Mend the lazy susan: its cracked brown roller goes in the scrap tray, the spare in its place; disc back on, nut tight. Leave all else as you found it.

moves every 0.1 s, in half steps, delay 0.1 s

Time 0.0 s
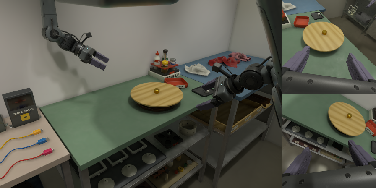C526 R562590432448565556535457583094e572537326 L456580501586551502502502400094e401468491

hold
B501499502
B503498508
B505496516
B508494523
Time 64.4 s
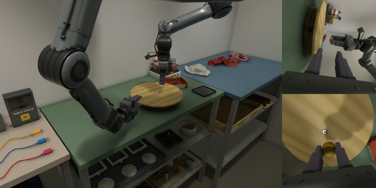C526 R528609512500600500503500600033e597511524 L499612465547502588501400501034e456536369

R482498495500484500500
R492498497
hold
R500498500500500500500
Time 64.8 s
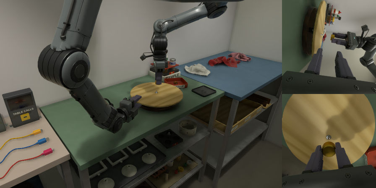C526 R524609511500600500492500600033e591511524 L499612465547502588501400501034e456536369

hold
R500500500
R498506500
R492526499
R488542498500500502500
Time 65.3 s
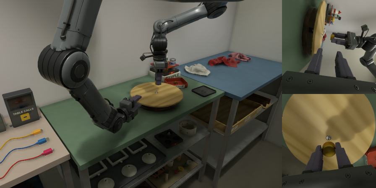C526 R524610511500600500492500600033e591511524 L499612465547502588501400501034e456536369

R492544499
R498536500
R500520500500500500500
R500506500
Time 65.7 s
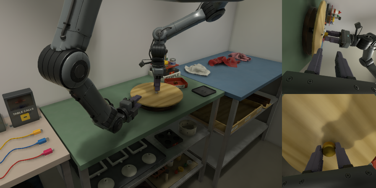C526 R523619511500600500492500600033e588514522 L499612465547502588501400501034e456536369

hold
R500500500
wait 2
R500500500
R500504500
R500506498
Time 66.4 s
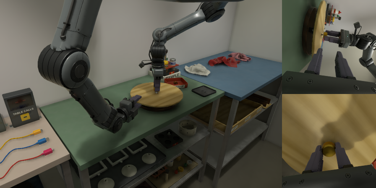C526 R523619511500600500492500600033e588515521 L499612465547502588501400501034e456536369

R500508498
R500508500
R500508500
R500508500
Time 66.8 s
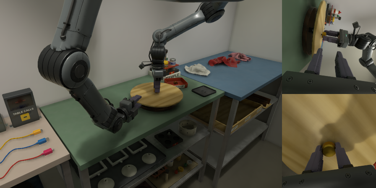C526 R523621510500600500492500600033e587515521 L499612465547502588501400501034e456536369

hold
hold
R500506500500516500500
R500506500500538500500
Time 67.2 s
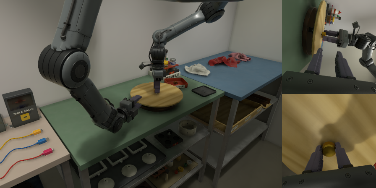C526 R523621510500600500493500600033e587515520 L499612466547502588501400501034e456536369

R500506500500568500500
R500506500500596500500
R500506500500608500500
R500506500500608500500
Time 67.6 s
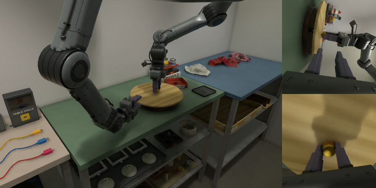C526 R523621510500600500549500587033e590519517 L499612465547502588501400501034e456536369

R500506500500608500500
R500506500500608500500
R500506500500610500500
R500506500500610500500
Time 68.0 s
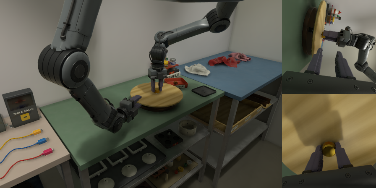C526 R523621510500600500597500523033e593526511 L499612465547502588501400501034e456536369

R500506500500610500500
R500506500498610500500
R500506500498608500500
R500506500500610500500
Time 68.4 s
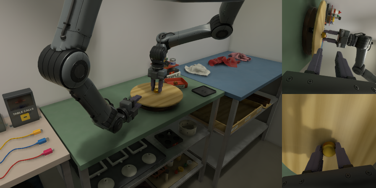C526 R523621510500600500583500444033e595532503 L499612465547502588501400501034e456536369

R500506500500610500500
R500506500498610500500
R500506500498608500500
R500506500500608500500e497528439
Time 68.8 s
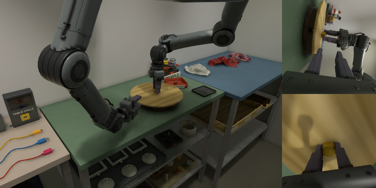C526 R523621510500600500514500401033e596538493 L499612465547502588501400501034e456536369

R500506500500610500500
R500506500498610500500
R500506502498610500500
R500506502500610502500
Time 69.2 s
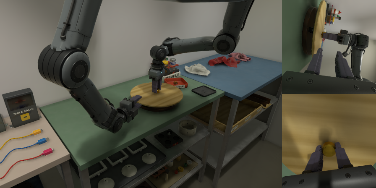C526 R523622510500600500437500423033e595544479 L499612465547502588501400501034e456536369

R500506502500610502500
R500506502500608500500
R500506502500608500500
R500506502500604502500
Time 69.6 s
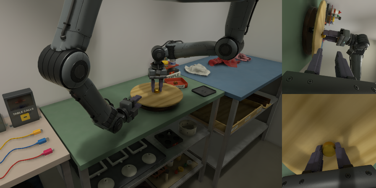C526 R523622510500600500400500494033e594546467 L499612465547502588501400501034e456536369

R500506500500580502500
R500506500500552502500
R500506502500540502500
R500506502500538502500
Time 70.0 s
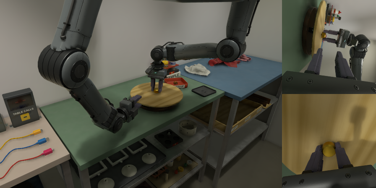C526 R523622510500600500411500546033e594547460 L499612465547502588501400501034e456536369

R500506502500536500500
R500506502500540500500
R500506502500568502500
R500506502500596500500
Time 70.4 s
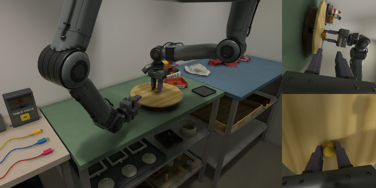C526 R523622510500600500430500572033e593547458 L499612465547502588501400501034e456536369

R500506502500606500500
R500506502500608500500e490500486
R500506502500608500500
R500506502500610500500
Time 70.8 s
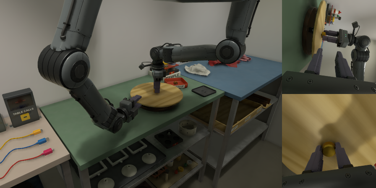C526 R523622510500600500503500600033e591547455 L499612465547502588501400501034e456536369

R500506502500610500500
R500506502500602500500e452494481
R500506502500562500500
R500506502500522500500
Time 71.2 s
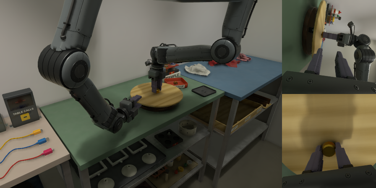C526 R523622510500600500571500570033e585547451 L499612465547502588501400501034e456536369

hold
hold
R500500500
hold
hold
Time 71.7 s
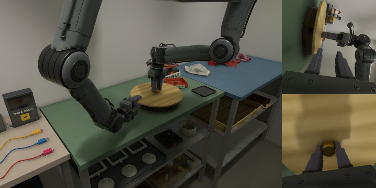C526 R523622510500600500574500567033e584547451 L499612465547502588501400501034e456536369

hold
R498500500500500500510
R498500500500500500509
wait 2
R500500500500496500500
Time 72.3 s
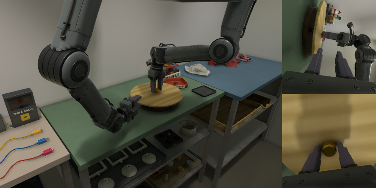C526 R522622510500600500574500567043e583547451 L499612465547502588501400501034e456536369

R502502502500464500500
R502506502500422500500
R502504500500400500500
R500500500500394502500
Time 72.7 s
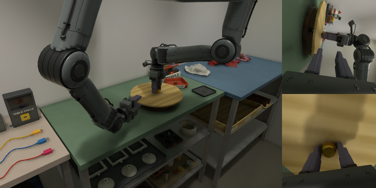C526 R523622510500600500542500591042e586547452 L499612465547502588501400501034e456536369

R500498500500394502500
R500498500500394500500
R500498500500394500500
R500498500500396502500
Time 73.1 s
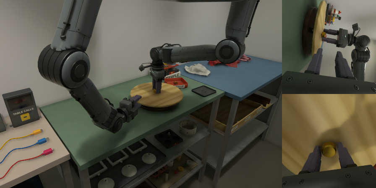C526 R523622510500600500461500592042e591547454 L499612465547502588501400501034e456536369

R500500500500396500500
R500500500500394500500e510500526
R500500500498394500500
R500500500498396500500
